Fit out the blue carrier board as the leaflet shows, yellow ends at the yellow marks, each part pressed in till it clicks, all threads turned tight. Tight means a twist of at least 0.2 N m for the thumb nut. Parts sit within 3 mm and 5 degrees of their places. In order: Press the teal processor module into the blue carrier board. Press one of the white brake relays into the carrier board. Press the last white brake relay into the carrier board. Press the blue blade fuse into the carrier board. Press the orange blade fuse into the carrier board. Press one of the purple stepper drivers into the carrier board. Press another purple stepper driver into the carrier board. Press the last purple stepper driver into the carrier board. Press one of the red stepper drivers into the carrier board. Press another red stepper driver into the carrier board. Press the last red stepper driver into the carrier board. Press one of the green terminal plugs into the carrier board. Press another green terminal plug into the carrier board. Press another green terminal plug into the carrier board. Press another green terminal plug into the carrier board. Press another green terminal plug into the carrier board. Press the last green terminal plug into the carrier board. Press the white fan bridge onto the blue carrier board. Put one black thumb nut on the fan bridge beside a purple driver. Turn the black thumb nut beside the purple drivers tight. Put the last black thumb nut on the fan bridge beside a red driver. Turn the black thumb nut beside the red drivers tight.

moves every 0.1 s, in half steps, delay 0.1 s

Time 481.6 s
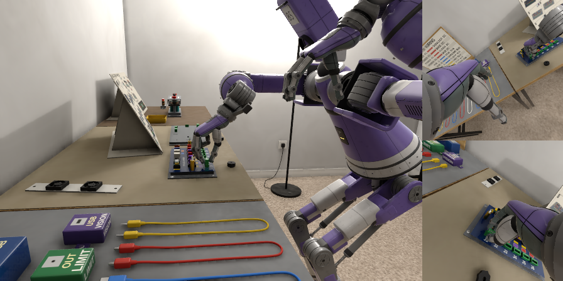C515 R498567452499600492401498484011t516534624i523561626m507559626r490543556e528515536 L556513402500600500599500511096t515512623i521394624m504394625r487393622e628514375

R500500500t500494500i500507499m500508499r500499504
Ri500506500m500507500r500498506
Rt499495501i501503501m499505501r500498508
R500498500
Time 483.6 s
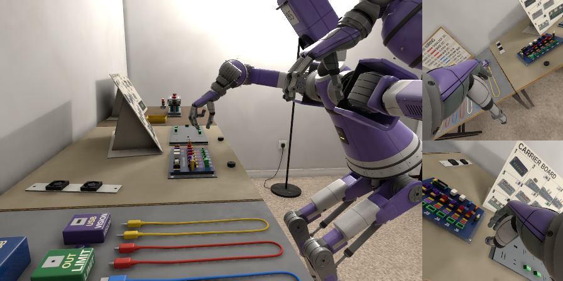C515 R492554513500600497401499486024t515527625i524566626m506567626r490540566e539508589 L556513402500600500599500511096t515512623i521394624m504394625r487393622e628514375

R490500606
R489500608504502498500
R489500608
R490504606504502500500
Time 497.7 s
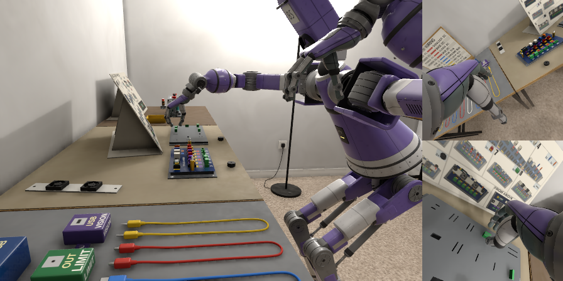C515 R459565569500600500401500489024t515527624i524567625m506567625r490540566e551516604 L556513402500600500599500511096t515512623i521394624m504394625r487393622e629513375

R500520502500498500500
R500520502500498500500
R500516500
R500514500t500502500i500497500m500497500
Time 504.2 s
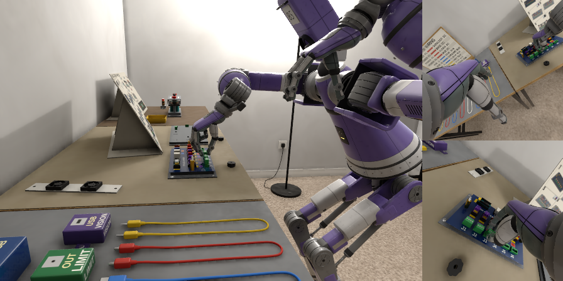C515 R496567467500600499401500489006t515535623i523557625m506556625r489543556e527513546 L556513402500600500599500511096t515512623i521394624m504394625r487393622e628514375

hold
R500516502t503525490i498486494m499488494
R500520502t503526489i498485494m499487494
R500522502
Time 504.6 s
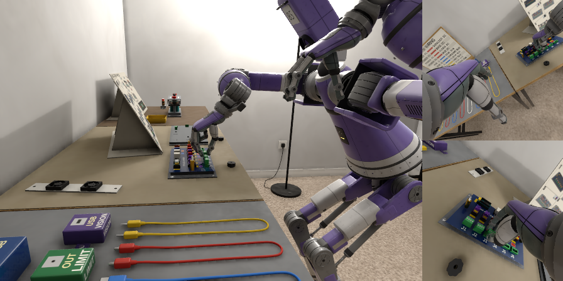C515 R496567467500600499401499489006t515535623i523556625m506556625r489543556e527513546 L556513402500600500599500511096t515512623i521394624m504394625r487393622e628514375

R500524502
R500524502502500498500
R500522502t503527489
hold
hold
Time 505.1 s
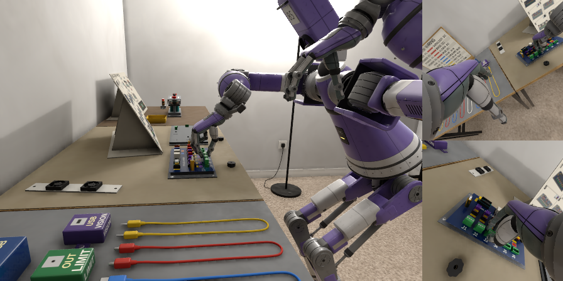C515 R495568467499600499401499489006t515535624i524556625m505555625r489543556e527514546 L557513402500600500599500511096t515512623i521394624m504394625r487393622e628514375

R500514500
R502506500
R502500498
R500496498
R500496500
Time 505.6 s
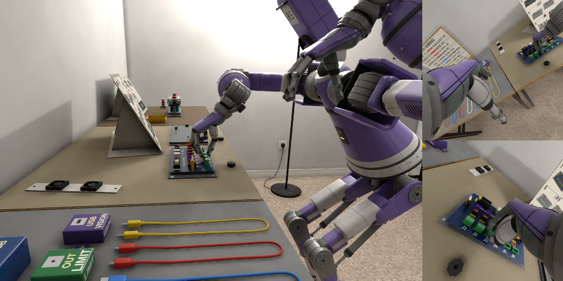C515 R496568467500600500401500489006t515535624i524556625m505556625r489543556e527513546 L556513402500600500599500511096t515512623i521394624m504394625r487393622e628514375

R500496500
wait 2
Rt501514495i498493497m500493496
R500498498t500501500i500499500m500499500
Rt500499500i500501500m500501500
Rt500499500i500502500m500502500
Rt500499500i500502500m500502500
Rt500498500i500503500m500503500
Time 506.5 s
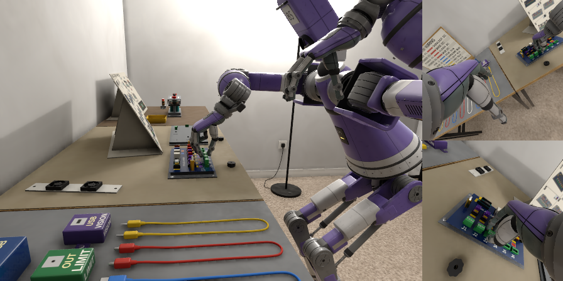C515 R496567467500600500401500489011t514532624i524558626m505558626r489543556e527513546 L556513402500600500599500511096t515512623i521394624m504394625r487393622e628514375

Rt501493500i500508500m500508500r500499504
Rr500499505
Rt500497500m501505500r501499505
Ri499502500r501499505
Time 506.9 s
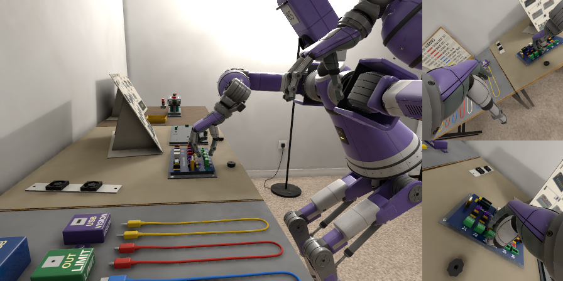C515 R496567467500600500401500489024t515526624i524565626m505565626r489542560e527513545 L556513402500600500599500511096t515512623i521394624m504394625r487393622e628514375

R500498502t500501500r501499505
R500486502r500499504
R500470504
R499452518
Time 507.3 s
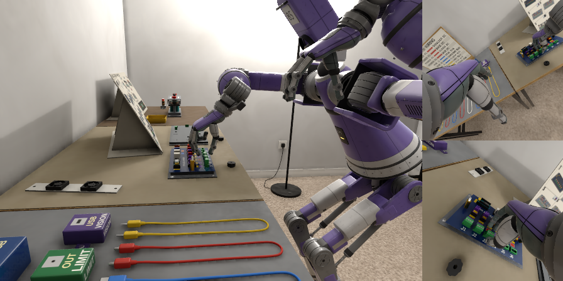C515 R496564467500600500401500489024t515527624i523566626m506566626r490541565e527511546 L556513402500600500599500511096t515512623i521394624m504394625r487393622e628514375

R496442542
R493450574r500500501
R492470596
R491488610
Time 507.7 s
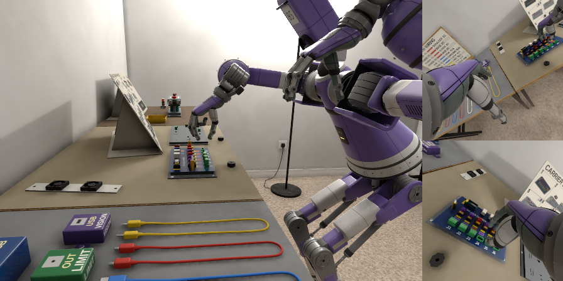C515 R495555479500600500401500489024t515527624i523566626m506566626r490541566e527507555 L556513402500600500599500511096t515512623i521394624m504394625r487393622e628514375

R491496612
R489500616
R489500616
R491500612
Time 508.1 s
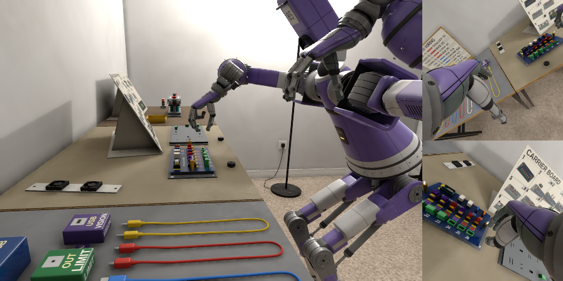C515 R492554503500600500401500489024t515527624i523566626m506566626r490541566e533507578 L556513402500600500599500511096t515512623i521394624m504394625r487393622e628514375

R491500612e556504592
R489502614e560502585
R489500612
R489500612
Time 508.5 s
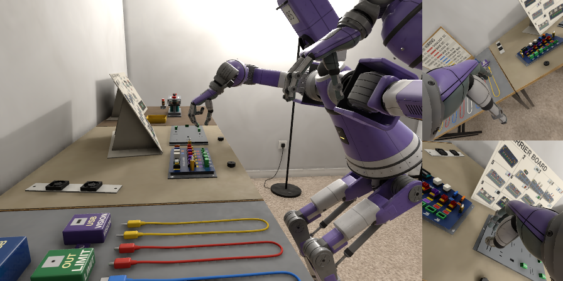C515 R490554527500600500401500489024t515527624i523566626m506566626r490541566e545508597 L556513402500600500599500511096t515512623i521394624m504394625r487393622e628514375

R491500614
R491502616
R489502612500498500500
R489510608
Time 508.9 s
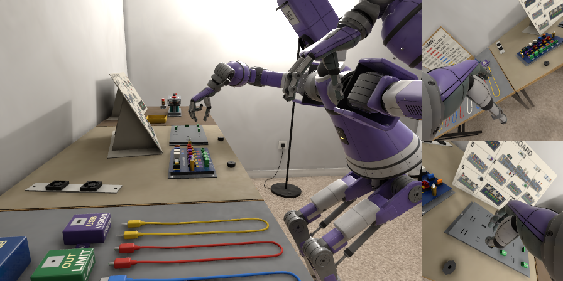C515 R488554552500600500401500488024t515527624i523566626m506566626r490541566e559511611 L556513402500600500599500511096t515512623i521394624m504394625r487393622e628514375

R492522598
R493536578
R494544548e522506511
R497540524e510502504
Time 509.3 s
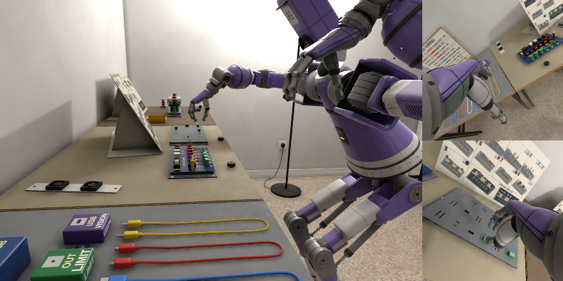C515 R487561571500600500401500488024t515527624i523566626m506566626r490541566e572514619 L556513402500600500599500511096t515512623i521394624m504394625r487393622e628514375

R500526508
R502514500
hold
hold
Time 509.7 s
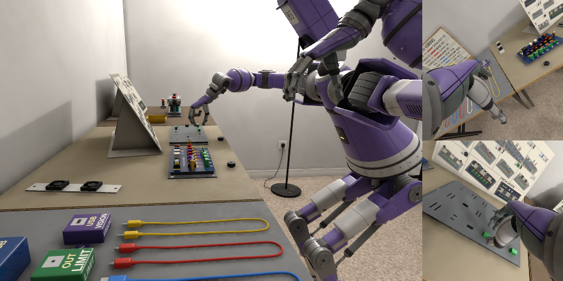C515 R487565572500600500401500488024t515527624i523566626m506566626r490541566e572515619 L556513402500600500599500511096t515512623i521394624m504394625r487393622e628514375

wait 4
R500506500
R498514500
R498520500500498500500
R500522500
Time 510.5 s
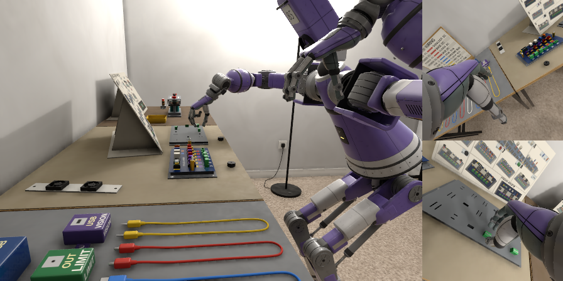C515 R487566572500600500401500488024t515527624i523566626m506566626r490541566e572515619 L556513402500600500599500511096t515512623i521394624m504394625r487393622e628514375

R500518502
R500512500t500502501i500496500m500496500
R500508500t500504501i500494500m500494500
Rt500505500
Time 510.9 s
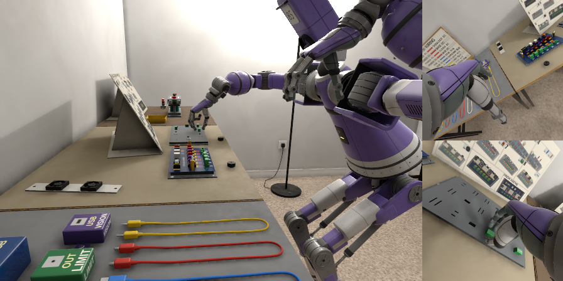C515 R486570572500600500401500487023t515527624i523566626m506565626r490541566e572516619 L556513402500600500599500511096t515512623i521394624m504394625r487393622e628514375

R500502500t500507500i500494500m500494500
R500502500t500507500i500494500m500494500
R500502500i500494500m500494500
Rt500502499i500498499m500498499
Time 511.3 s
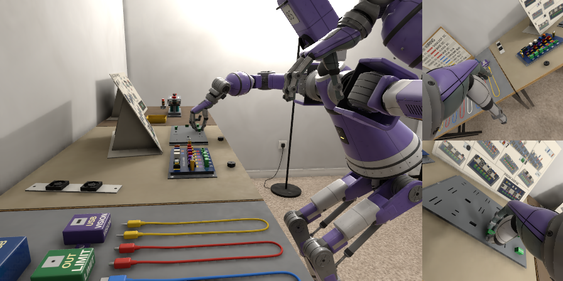C515 R486570572500600500401500487010t515534625i524559626m506558626r490541566e572516619 L556513402500600500599500511096t515512623i521394624m504394625r487393622e628514375

Rt501507497i499497498m500496497r500500499
Rt501512496i499495498m500495497r500500497
R500498500t501513496i499494498m499494497
R500486500m499494497r500500497
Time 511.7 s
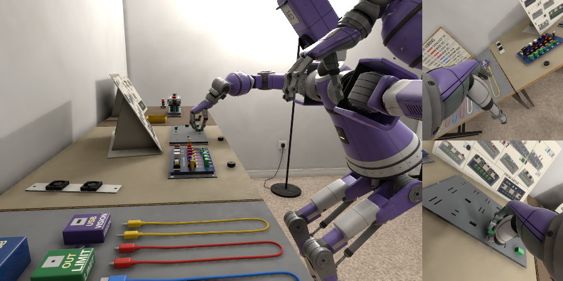C515 R486571572500600500401500487008t515534624i524558626m507557626r490541565e572516619 L556513402500600500599500511096t515512623i521394624m504394625r487393622e628514375

R500470498r500500497
R502442490
R503424474r500500497
R504428446
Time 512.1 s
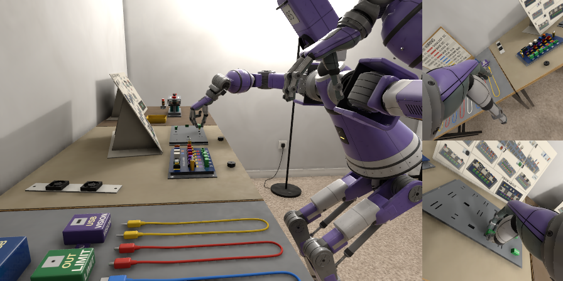C515 R487562570500600500401500487007t515535625i524558626m506557625r490541561e571514618 L556513402500600500599500511096t515512623i521394624m504394625r487393622e628514375

R505442420r500501497
R508466400e443476468
R508486394
R509496390i499494498r500501498
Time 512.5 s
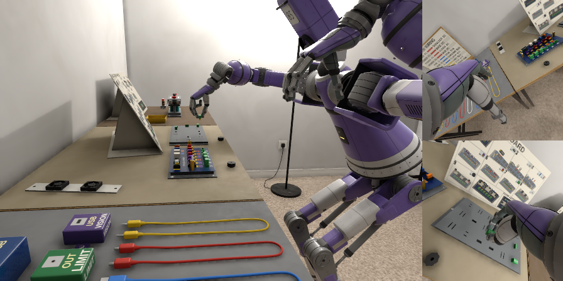C515 R488552556500600500401500487007t515535625i524558626m506557625r490541558e564511614 L556513402500600500599500511096t515512623i521394624m504394625r487393622e628514375

R511502390500502500500
R511502386
R509500388
R509500390
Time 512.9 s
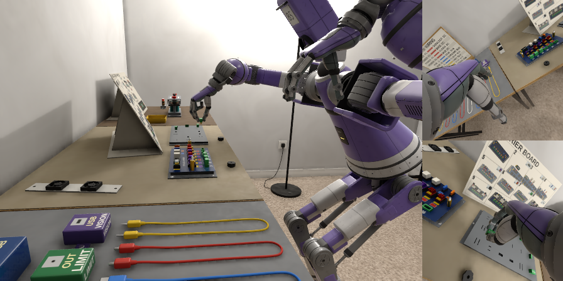C515 R490552532500600500401500488007t515535625i524558626m506557625r490542556e549508603 L556513402500600500599500511096t515512623i521394624m504394625r487393622e628514375

R511500388e442482415
R511500388
R509500390
R509502388
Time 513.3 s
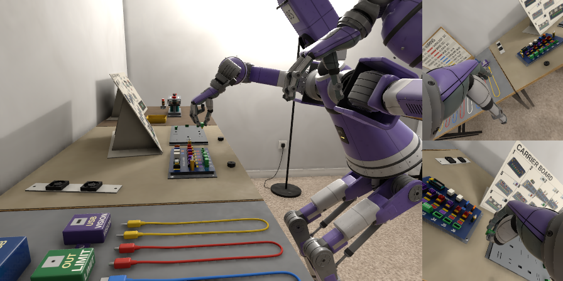C515 R492551508500600500401500488007t515535625i524558626m506557625r490542556e537505585 L556513402500600500599500511096t515512623i521394624m504394625r487393622e629513375

R509504390500502500500
R510516394
R510530406
R507542434
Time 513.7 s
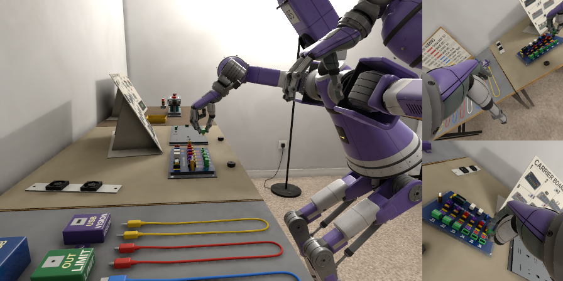C515 R494553485500600501401500489007t515535625i524558626m506557625r490542556e529505563 L556513402500600500599500511096t515512623i521394624m504394625r487393622e629513375

R504548460
R501540484
R500528496
R500514500
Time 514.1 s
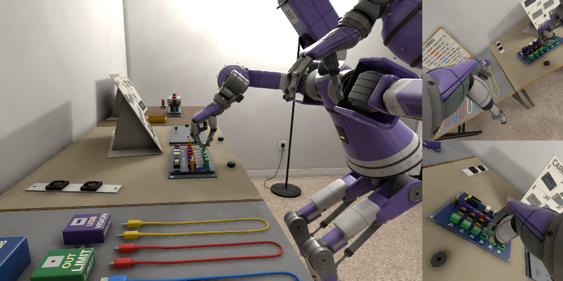C515 R495562475500600500401500489007t515535625i524558626m506557625r490542556e527510553 L556513402500600500599500511096t515512623i521394624m504394625r487393622e629513375

hold
hold
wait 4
R500504500
R500506500
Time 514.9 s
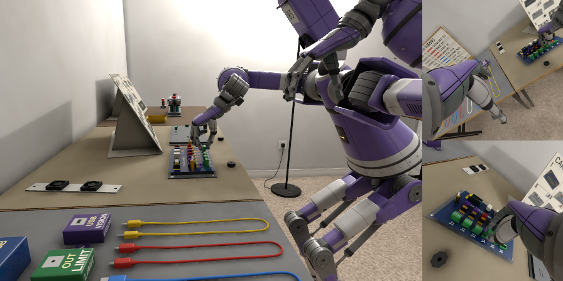C515 R495564475500600500401500489007t515535625i524558626m506557625r490542556e527511553 L556513402500600500599500511096t515512623i521394624m504394625r487393622e629513375

hold
R500502498i498493497m500495498r500501499
hold
hold
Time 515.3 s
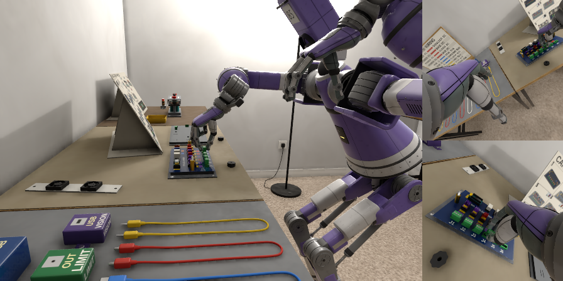C515 R495565475500600500401500489007t515535625i524557626m506557625r490543556e527511553 L556513402500600500599500511096t515512623i521394624m504394625r487393622e629513375

R500502500t502514495i499492497m500494497
R500506500t503522492i498489496m499490496r500500501
R500510500t503523491i498488496m499490495
R500512502m499489495
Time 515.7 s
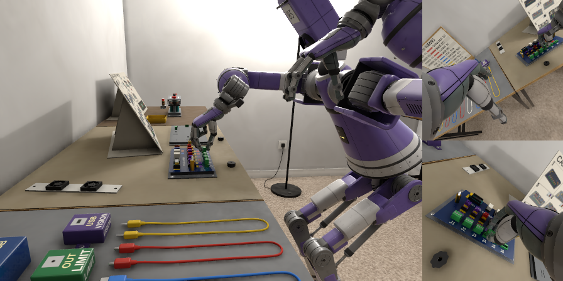C515 R495565475500600500401500489007t515535624i524557625m507557625r490543556e527512553 L556513402500600500599500511096t515512623i521394624m504394625r487393622e629513375

R500512502
R500514502
R500514502
hold
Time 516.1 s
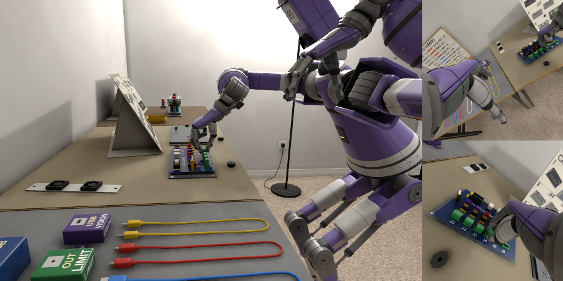C515 R495566475500600500401500489006t515536624i523557626m506557625r490543556e527512553 L556513402500600500599500511096t515512623i521394624m504394625r487393622e629513375

hold
R500516502t503526489i497486494m499488494r500500499
R500520502t503527488i497485494m499487494
R500522502
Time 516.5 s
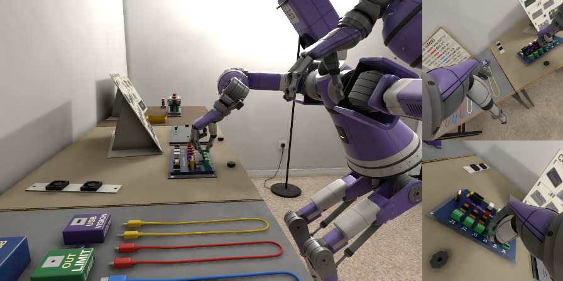C515 R495567475499600500401499489006t515536624i523557625m506557625r490543556e527513553 L556513402500600500599500511096t515512623i521394624m504394625r487393622e629513375

R500522502
R500520502
R500522502
hold
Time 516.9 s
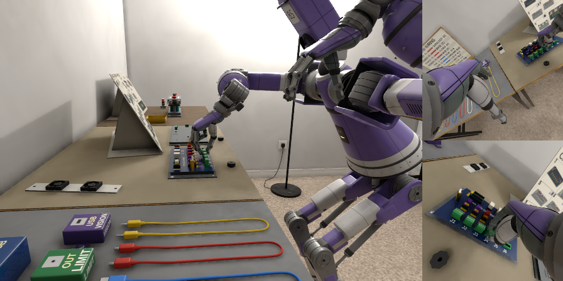C515 R495568475499600500401499489006t515536624i522557625m506556625r490543555e527513553 L556513402500600500599500511096t515512623i521394624m504394625r487393622e629513375

hold
R500514502
R500506502
R500500500
R500496500i499486494m499487493
R500494500
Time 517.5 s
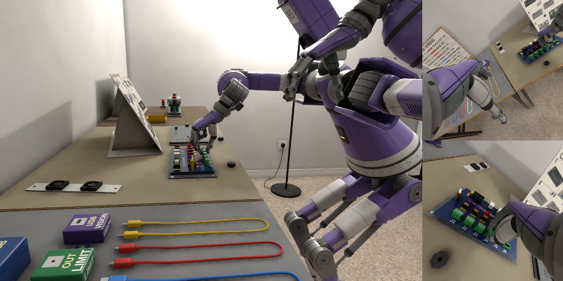C515 R495568475500600500401500489006t515536624i522557625m506557625r490543555e527513553 L556513402500600500599500511096t515512623i521394624m504394625r487393622e629513375

hold
hold
R502498500t501515495i498493498m500493497
Rt500501500i499500500m501500500
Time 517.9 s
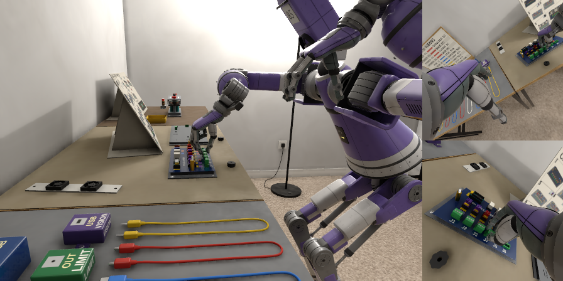C515 R495567475500600500401500489006t515535624i525556625m505556625r490543555e527513553 L556513402500600500599500511096t515512623i521394624m504394625r487393622e629513375

Rt500499500i500501500m500501500
Rt500498500i500501500m500501500
Rt500498499i500502499m499502499
R500500500t500498499i500502499m500502499
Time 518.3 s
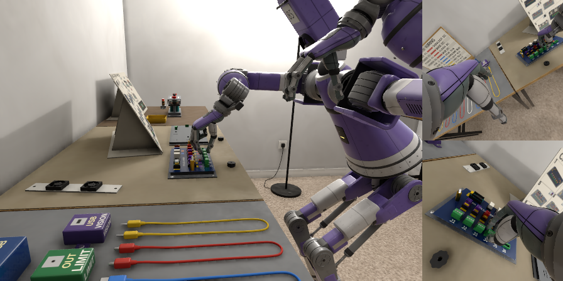C515 R495567475500600500401500489010t515533624i525559626m505559626r490543555e527513553 L556513402500600500599500511096t515512623i521394624m504394625r487393622e629513375

Rt500494500i500508499m500508499r500498504
Ri499507500m501507500r500497506
Rr500498507
R500498500r500499506
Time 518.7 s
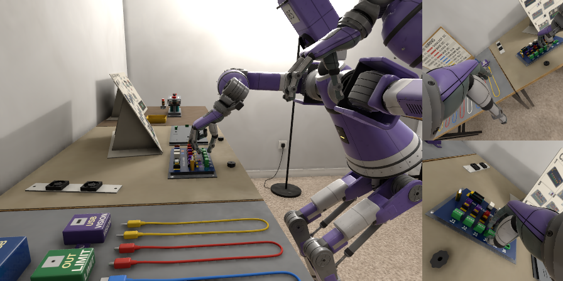C515 R495567475500600500401500489021t515529624i525565625m505565625r490541559e527513553 L556513402500600500599500511096t515512623i521394624m504394625r487393622e629513375

R500486500r500500505
R498472504
R493454518
R488442536
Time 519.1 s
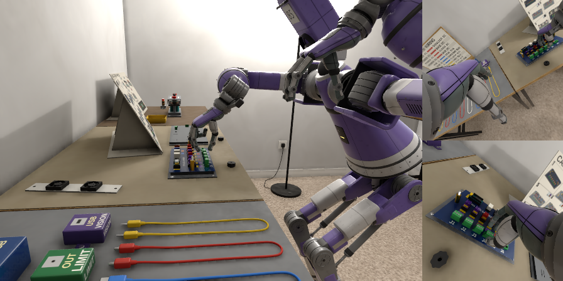C515 R495564475500600500401500489025t515527624i524567625m506567625r490541565e527511553 L556513402500600500599500511096t515512623i521394624m504394625r487393622e629513375

R479452563
R470470589
R464486601
R464494603
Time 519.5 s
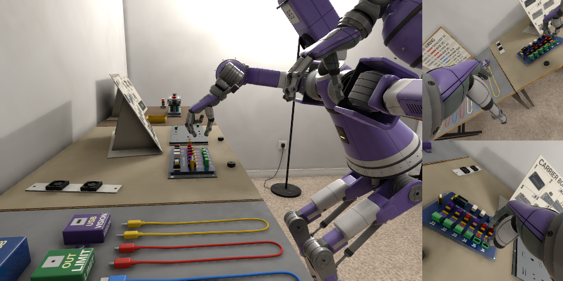C515 R491555488500600500401500489025t515527624i524567625m506567625r490541566e529507565 L556513402500600500599500511096t515512623i521394624m504394625r487393622e629513375

R464500605
R464500605
R464500603e537500572
R464500605
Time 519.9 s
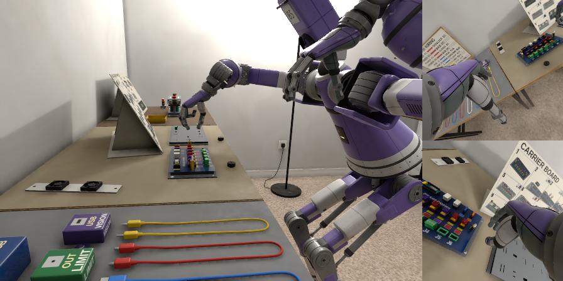C515 R482554512500600500401500489025t515527624i524567625m506567625r490541566e538508587 L556513402500600500599500511096t515512623i521394624m504394625r487393622e629513375

R461500606
R464500605
R464500605
R464500603500498500500
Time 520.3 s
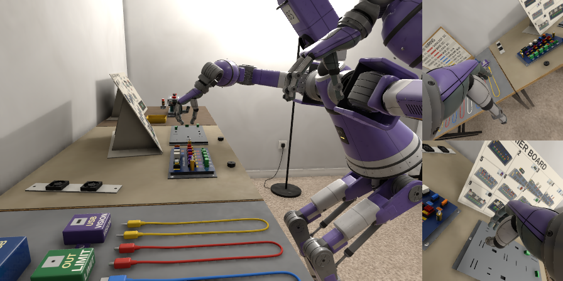C515 R475554532500600500401500489025t515527624i524567625m506567625r490541566e544509596 L556513402500600500599500511096t515512623i521394624m504394625r487393622e628514375

R464500605
R464502605
R464502603
R464502603e517502517
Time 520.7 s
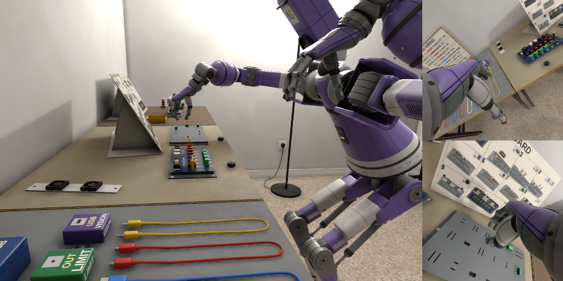C515 R467554555500600500401500488025t515527624i524567625m506567625r490541566e551511604 L556513402500600500599500511096t515512623i521394624m504394625r487393622e628514375

R466510601e515500513
R468522589
R475536567
R486548539
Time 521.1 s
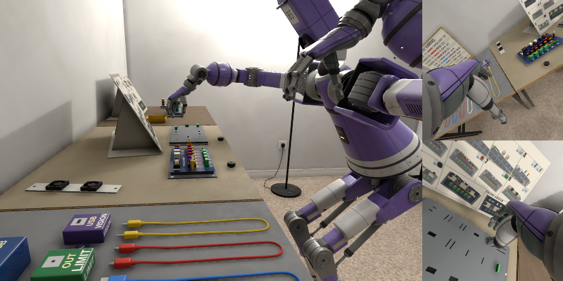C515 R460556576500600500401500488025t515527624i524567625m506567625r490541566e553512606 L556513402500600500599500511096t515512623i521394624m504394625r487393622e629513375

R493538520
R498524508
R500512500
hold
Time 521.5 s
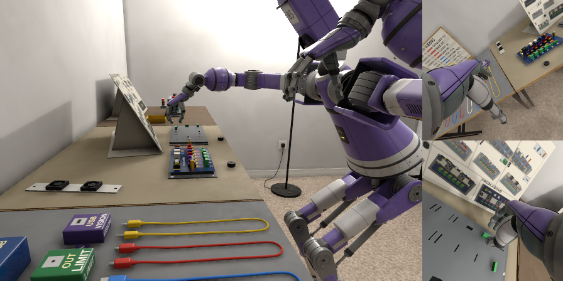C515 R458564581500600500401500488025t515527624i524567625m506567625r490541566e553515606 L556513402500600500599500511096t515512623i521394624m504394625r487393622e629513375

hold
R500500500
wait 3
R500508500
R500514502
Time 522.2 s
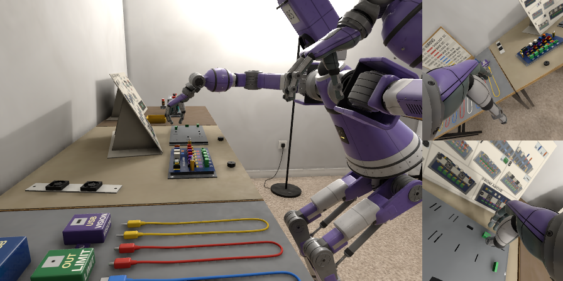C515 R458564581500600500401500488025t515527624i524567625m506567625r490541566e553515606 L556513402500600500599500511096t515512623i521394624m504394625r487393622e629513375

R502520502
R502522502
R500520500
R500512500t500503500i500498500m500497500
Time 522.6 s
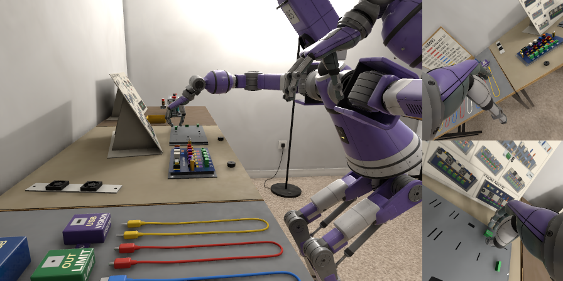C515 R458568581500600500401500488025t515527624i524567625m506567625r490541566e553517606 L556513402500600500599500511096t515512623i521394624m504394625r487393622e629513375

R500508500t500505500i500496500m500495500
hold
R500504500t500504500i500496500m500495500
Rt500504500i500496500m500495500
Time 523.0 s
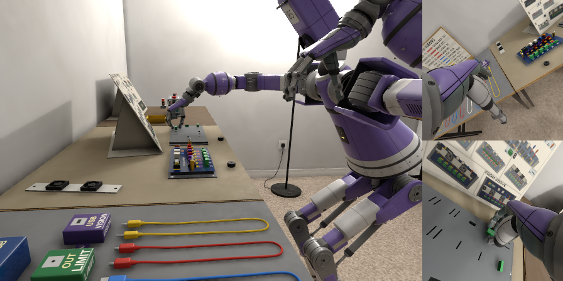C515 R458570582500600500401500488017t515531624i524563625m506563625r490541566e553517606 L556513402500600500599500511096t515512623i521394624m504394625r487393622e629513375

Rt500504500i500496500m500495500
Rt500504500i500496500m500495500
Rt501500500i500496500m500500499
Rt500501499i500499500m500499499
